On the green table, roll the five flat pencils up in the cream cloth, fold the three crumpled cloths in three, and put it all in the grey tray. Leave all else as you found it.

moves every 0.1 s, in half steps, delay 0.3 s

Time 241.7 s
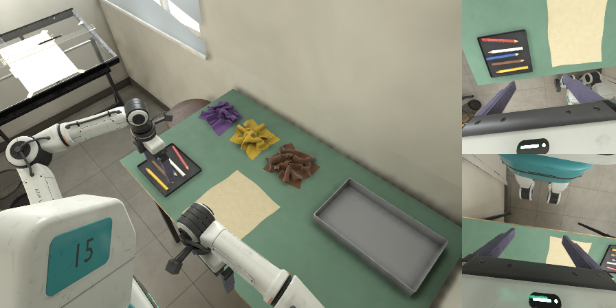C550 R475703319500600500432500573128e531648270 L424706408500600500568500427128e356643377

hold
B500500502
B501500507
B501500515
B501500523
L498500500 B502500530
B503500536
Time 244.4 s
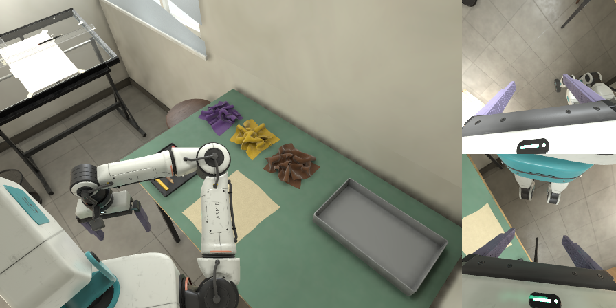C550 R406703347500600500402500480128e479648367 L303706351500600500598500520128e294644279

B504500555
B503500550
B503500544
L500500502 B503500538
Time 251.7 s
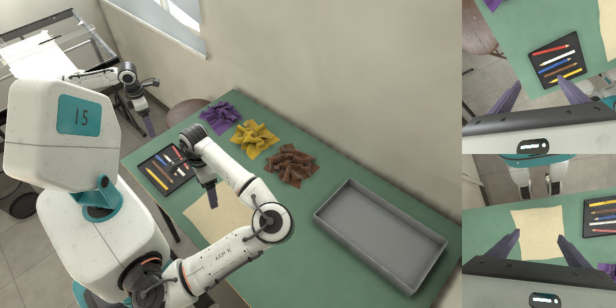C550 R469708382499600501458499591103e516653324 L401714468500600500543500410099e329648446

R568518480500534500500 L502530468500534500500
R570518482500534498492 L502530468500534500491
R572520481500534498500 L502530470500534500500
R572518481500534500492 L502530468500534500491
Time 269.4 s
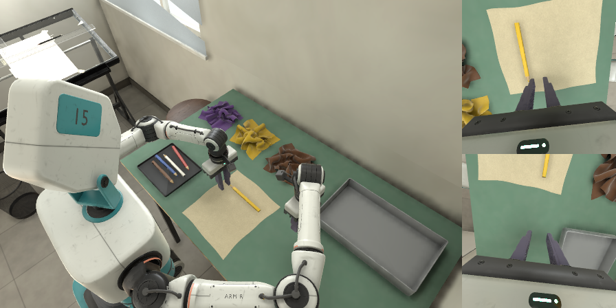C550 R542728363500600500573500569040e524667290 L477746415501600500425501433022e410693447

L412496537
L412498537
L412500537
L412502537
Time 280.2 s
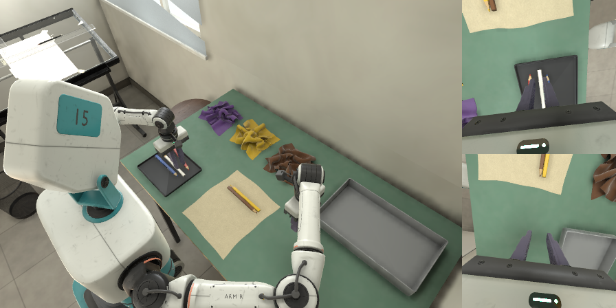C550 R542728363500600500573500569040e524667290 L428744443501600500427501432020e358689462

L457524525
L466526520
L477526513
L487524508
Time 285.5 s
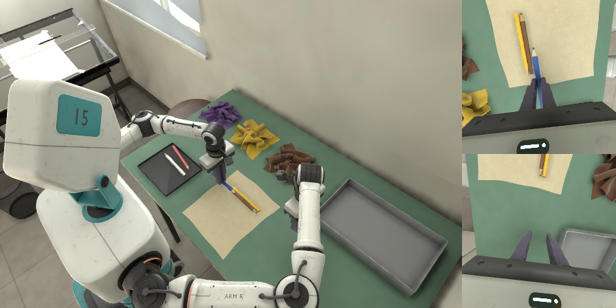C550 R542728363500600500573500569040e524667290 L476744419499600500426499433013e407689450

L548520476
L538522481
L529522487
L521522489
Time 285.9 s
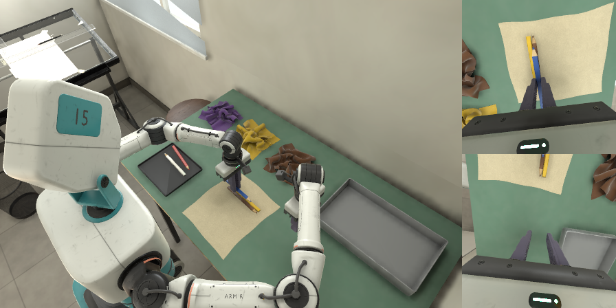C550 R542728363500600500573500569040e524667290 L490747412499600500426499433013e420689440

L513522492
L508520497
L504516500
L502514500
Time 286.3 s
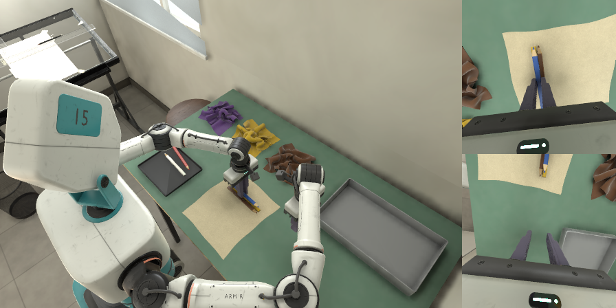C550 R542728363500600500573500569040e524667290 L496752409500600500426499433013e425691434

L500510500
hold
L500502500
hold
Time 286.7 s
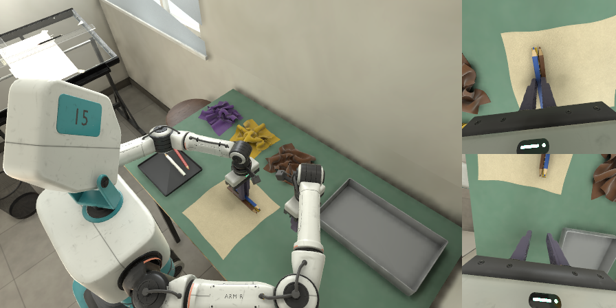C550 R542728363500600500573500569040e524667290 L496756409500600500426500433013e425693433

L500500500
hold
L500500500500500500508
hold
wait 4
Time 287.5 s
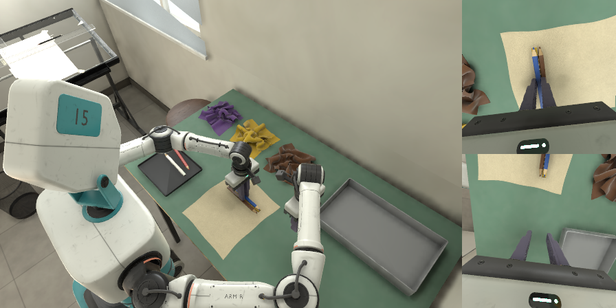C550 R542728363500600500573500569040e524667290 L496756409500600500426500433013e425693433

L500498500
L500494500
L500490500e502488502
L498486500
L496482502
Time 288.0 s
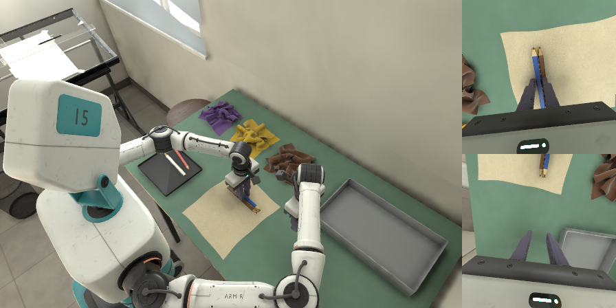C550 R542728363500600500573500569040e524667290 L496756409500600500426500433021e425693433

L493480505
L485476508
L477474513
L468476520
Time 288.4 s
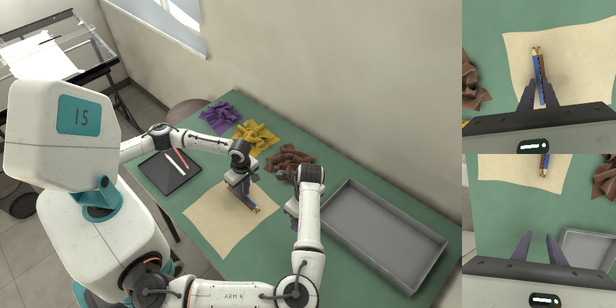C550 R542728363500600500573500569040e524667290 L496752409500600500426500433021e425691434

L459480525
L447482530500502500500
L440484535
L434488538
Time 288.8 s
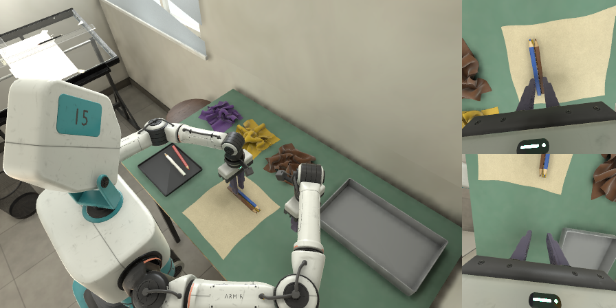C550 R542728363500600500573500569040e524667290 L490747412500600500426500433021e421689439

L428490541e437496544
L423492543e431492543
L419494546
L419496548
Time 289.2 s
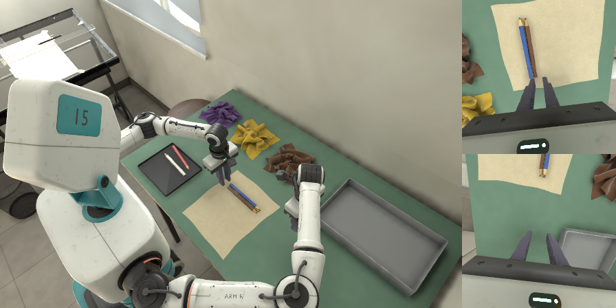C550 R542728363500600500573500569040e524667290 L476744420501600500425501434021e409690449

L417498548
L417500548
L419502548
L423504545
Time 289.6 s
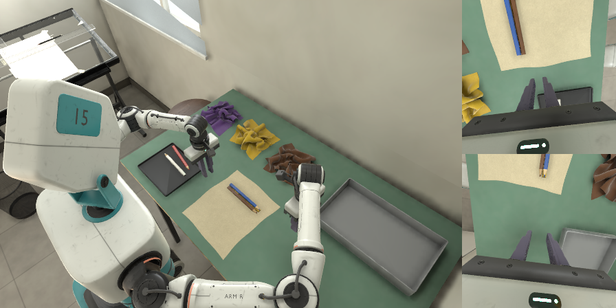C550 R542728363500600500573500569040e524667290 L458742431501600500425501434021e392689458

L427504543
L430506539
L436508538
L444510535
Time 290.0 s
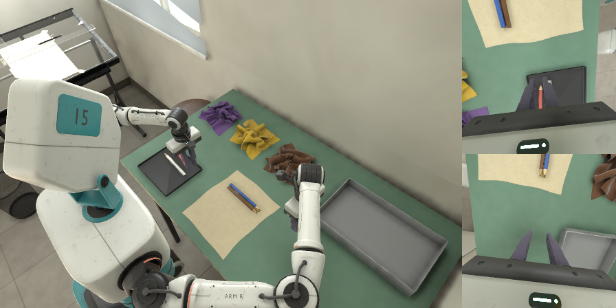C550 R542728363500600500573500569040e524667290 L443743440501600500425501434021e371689462

L449512528500502502500
L458512523
L468514518
L479516513
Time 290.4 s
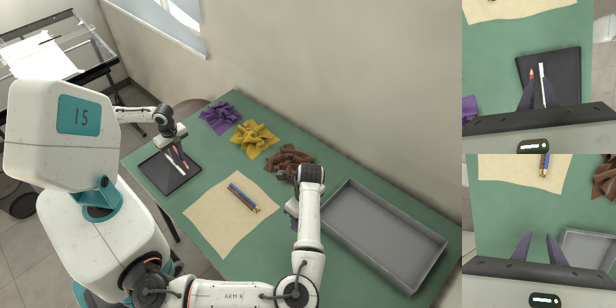C550 R542728363500600500573500569040e524667290 L428745448501600500425500434021e355689461

L487514508
L493512505
L498510502
L500508500
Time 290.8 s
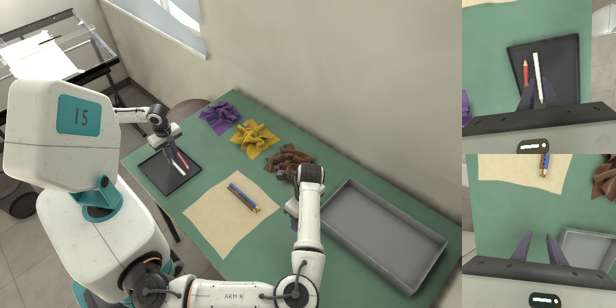C550 R542728363500600500573500569040e524667290 L421748453500600500425500434021e346688460

hold
L500502500
hold
hold
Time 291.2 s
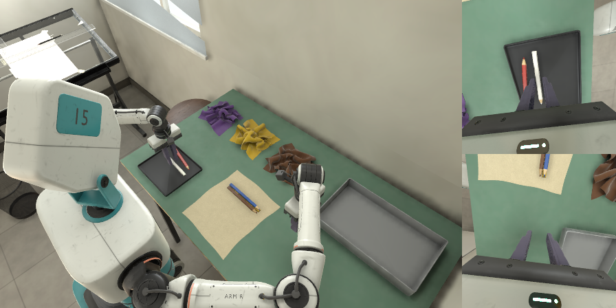C550 R542728363500600500573500569040e524667290 L420750453500600500425500434021e345689459

hold
L502504502
L502508502
L502510502500502500500
L502512502500504500500
L500514500
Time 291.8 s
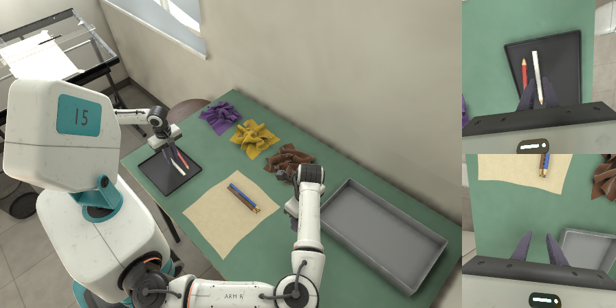C550 R542728363500600500573500569040e524667290 L420751453500600500425500434021e345689459

L500512500
L500512500
L502512500
L502512500
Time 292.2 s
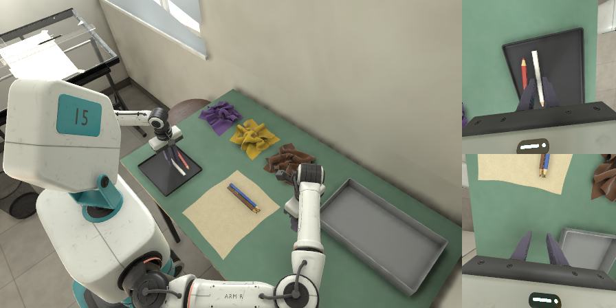C550 R542728363500600500573500569040e524667290 L420754454500600500424500436021e346690459

L500510500
L500508500
L500506502
hold
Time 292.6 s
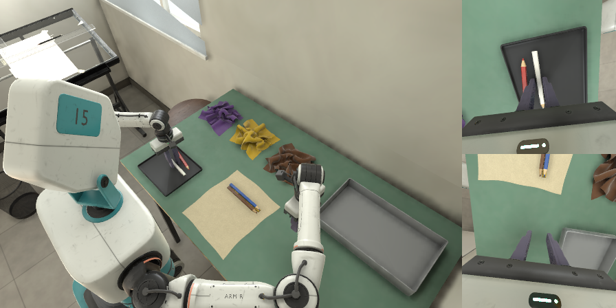C550 R542728363500600500573500569040e524667290 L421756454500600500424500435021e346691459

L500500500
hold
hold
L500500500500500500497
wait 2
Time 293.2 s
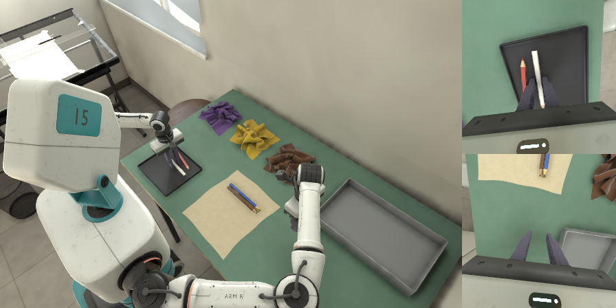C550 R542728363500600500573500569040e524667290 L421757454500600500424500435021e346691459

hold
L500500500500500500497
hold
L500500500500500500497
hold
L500500500500500500497
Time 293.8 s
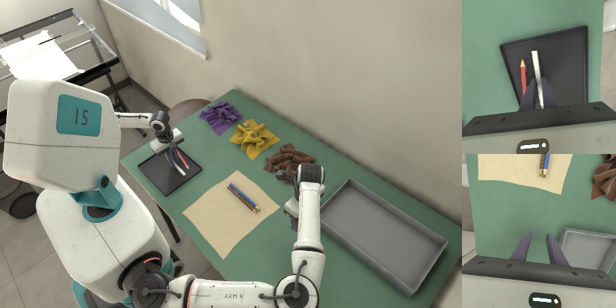C550 R542728363500600500573500569040e524667290 L421757454500600500424500435014e346691459

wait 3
L500496500
L500494500
L500490500
L500486500
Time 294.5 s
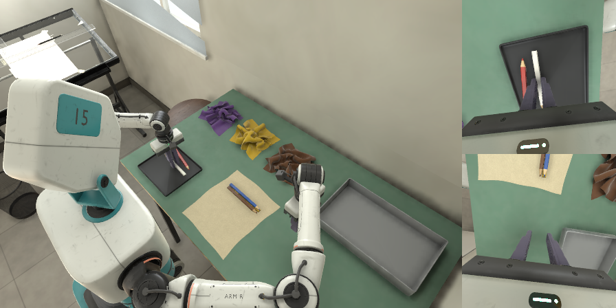C550 R542728363500600500573500569040e524667290 L420757454500600500424500435012e346691459

L504480498e504488503
L505476495
L513472490
L522472485
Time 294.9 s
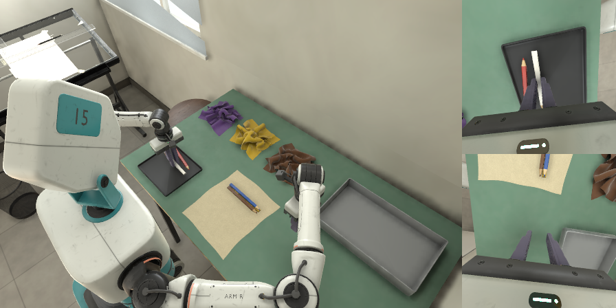C550 R542728363500600500573500569040e524667290 L421755454500600500424500435012e346691459

L532472480
L541474475
L551478468
L560480463
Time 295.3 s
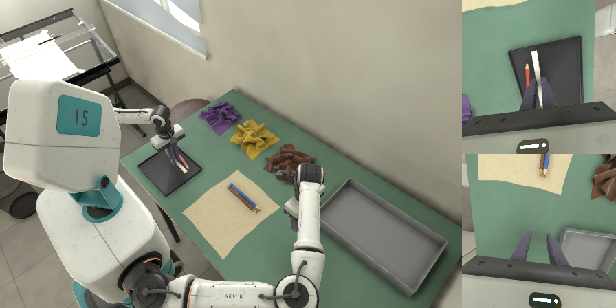C550 R542728363500600500573500569040e524667290 L423749452500600500424500435012e349689460

L567482456
L571486453500498500500
L577490451
L578494448e593496485
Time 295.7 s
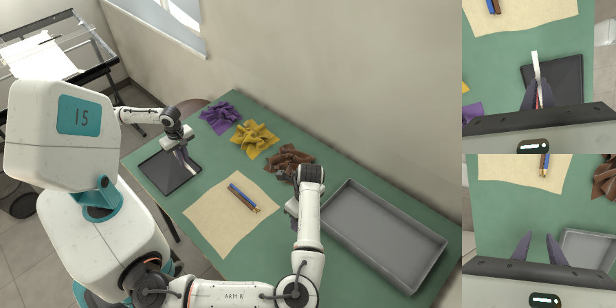C550 R542728363500600500573500569040e524667290 L436743443500600500424500435012e363689462

L582496446e592492479
L584496446500498498500
L582500446
L580504448
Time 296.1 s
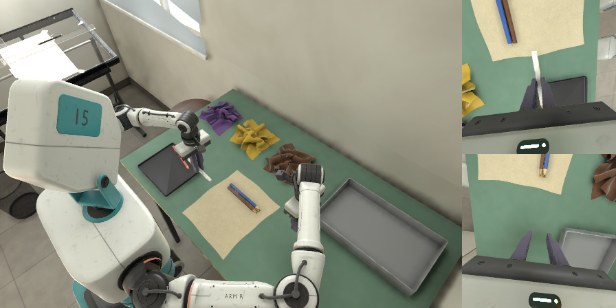C550 R542728363500600500573500569040e524667290 L454741432499600500424499435012e383689460

L579506450
L575508453
L567512456500498498500
L562516460
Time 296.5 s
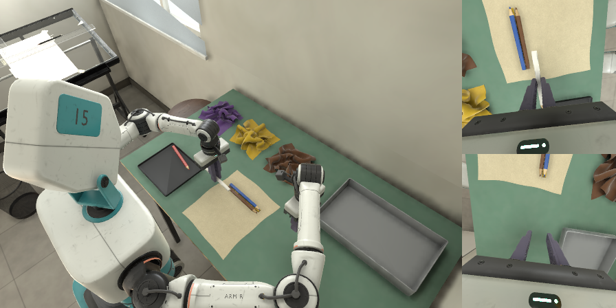C550 R542728363500600500573500569040e524667290 L472742420499600500425499434012e403688453

L556518465
L549520470
L535524476
L526526483
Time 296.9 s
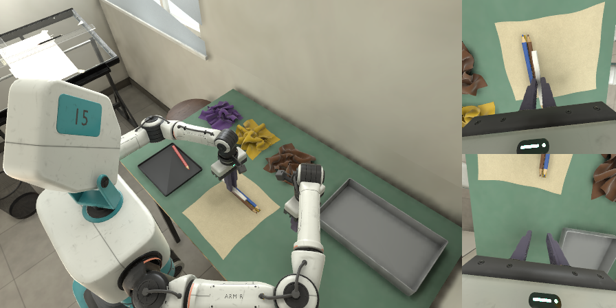C550 R542728363500600500573500569040e524667290 L487744411499600499425499433012e418689442

L517524490
L509522495
L506518497
L502516498
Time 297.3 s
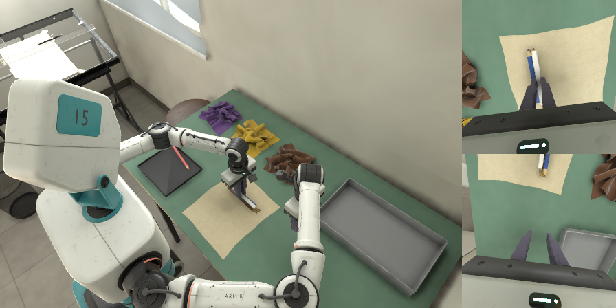C550 R542728363500600500573500569040e524667290 L494750406499600500425499433012e425690435

L500512500
L500506500e500496502
hold
hold
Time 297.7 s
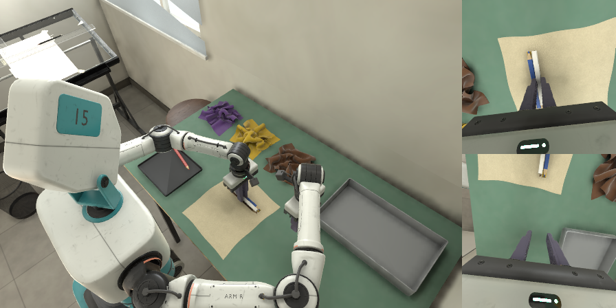C550 R542728363500600500573500569040e524667290 L495754405500600500425500434012e425692433

L500500500
hold
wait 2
L500498500500500500507
hold
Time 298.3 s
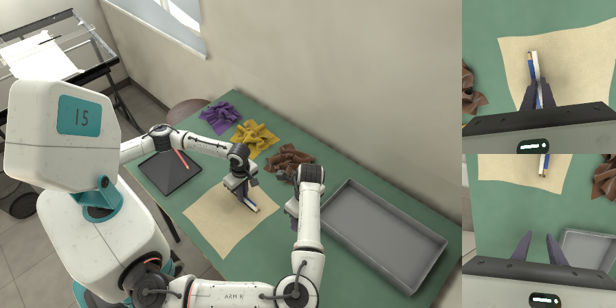C550 R542728363500600500573500569040e524667290 L495754405500600500425500433012e425692433

hold
hold
hold
hold
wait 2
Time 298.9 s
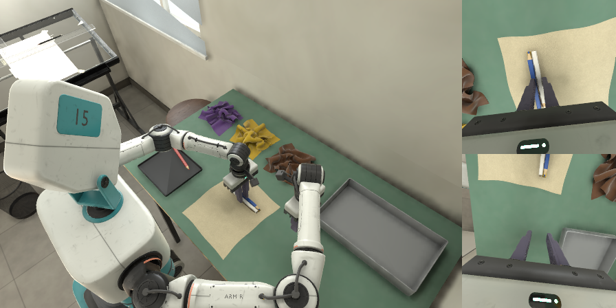C550 R542728363500600500573500569040e524667290 L495754405500600500425500433019e425692433

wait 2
L500498500
L500496500
L500490500
L498484500
L496480502
L493478507
L487476512
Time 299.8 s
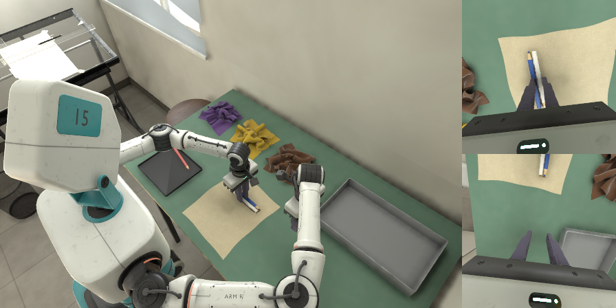C550 R542728363500600500573500569040e524667290 L495753405500600500425500434019e425691434

L478476517
L469478526500502500500
L462480533500504500500
L452482540500504500500
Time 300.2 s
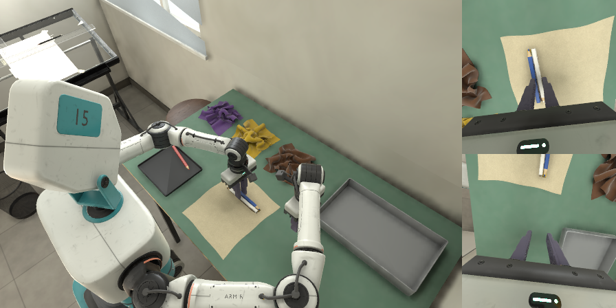C550 R542728363500600500573500569040e524667290 L493748407500600500425500434019e424689436

L445484545500504502500
L439488550500504502500
L436490552500504502500e437494544
L430494557500506502500
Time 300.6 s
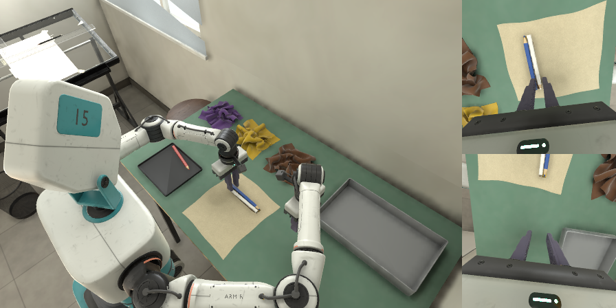C550 R542728363500600500573500569040e524667290 L485743414501600500424501435019e416688444

L427496561
L425500561498504502500
L425502559498506502500
L425504559500506500500
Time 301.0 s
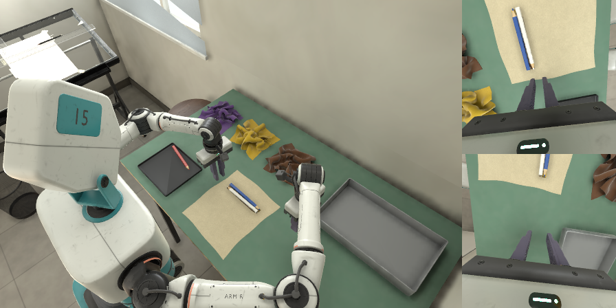C550 R542728363500600500573500569040e524667290 L470741425501600500422501438019e402688453

L427508561500506500500
L430512559500506502500
L434514554
L439516550500504502500e430492504
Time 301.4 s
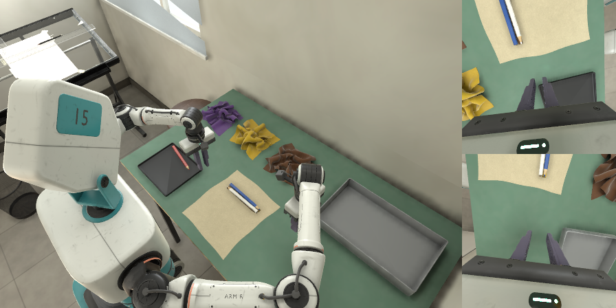C550 R542728363500600500573500569040e524667290 L456741437501600500419500441019e383689460

L443518545
L452520540500504500500
L460524535
L469528526
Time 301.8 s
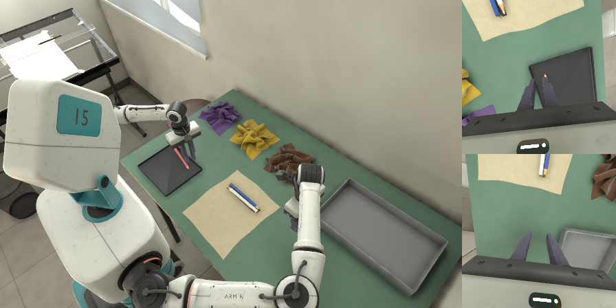C550 R542728363500600500573500569040e524667290 L439744451500600500417500444019e365689462

L476528519500502502500
L485528512
L491526507
L496522502
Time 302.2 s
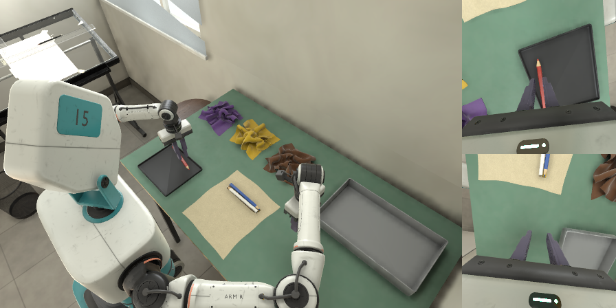C550 R542728363500600500573500569040e524667290 L430749458501600500416500446019e354689461

L500516502
L500512500
L500508500
hold
